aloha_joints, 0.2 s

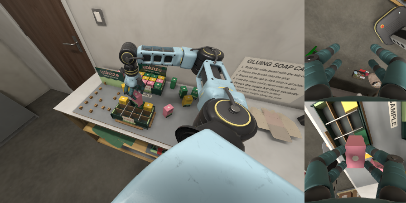R joints 89 65 -85 111 -89 94 -49, 446 -276 210, 0 0 -100, 8 -100 0, 34, tips 19 -24 131, 19 26 131, -19 25 131, -19 -25 131. L joints 96 85 -87 113 -86 98 -103, 403 390 240, 0 -1 -100, -65 -76 1, 58, tips 18 37 131, 19 -37 131, -19 -37 131, -19 37 131. Torso joints 719. Base. Head -46 50. Camera 107 -55 615, 44 -46 -77, -72 -70 0
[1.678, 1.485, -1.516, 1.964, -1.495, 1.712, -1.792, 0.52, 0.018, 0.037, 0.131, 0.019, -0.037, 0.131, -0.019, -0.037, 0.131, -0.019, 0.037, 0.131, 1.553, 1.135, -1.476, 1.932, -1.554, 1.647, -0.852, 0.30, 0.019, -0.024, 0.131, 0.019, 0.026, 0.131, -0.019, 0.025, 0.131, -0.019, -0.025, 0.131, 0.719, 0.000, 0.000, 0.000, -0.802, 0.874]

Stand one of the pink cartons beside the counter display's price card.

[1.680, 1.486, -1.514, 1.964, -1.493, 1.714, -1.792, 0.52, 0.018, 0.037, 0.131, 0.019, -0.038, 0.131, -0.019, -0.038, 0.131, -0.019, 0.037, 0.131, 1.564, 1.094, -1.492, 2.028, -1.544, 1.639, -0.924, 0.17, 0.019, -0.014, 0.128, 0.019, 0.009, 0.126, -0.019, 0.009, 0.126, -0.019, -0.009, 0.126, 0.718, 0.000, 0.000, 0.000, -0.800, 0.874]
